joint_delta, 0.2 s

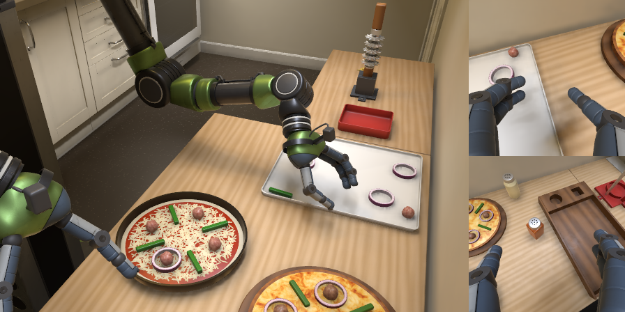R joints 43 9 137 50 -110 87, 472 -453 1027, 58 -35 -74, -42 -90 10, 126, tips 0 -75 146, 12 74 147, -12 74 147. L joints -7 22 83 47 -77 54, 727 43 865, 72 -21 -67, -38 -92 -12, 61, tips 0 39 145, 12 -38 146, -12 -39 147. Torso joints 561. Base. Camera 741 -688 1439, -26 78 -57, 95 32 0

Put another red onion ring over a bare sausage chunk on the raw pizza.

L548570380523504430501t500500500i500500500m500500500 B500500500
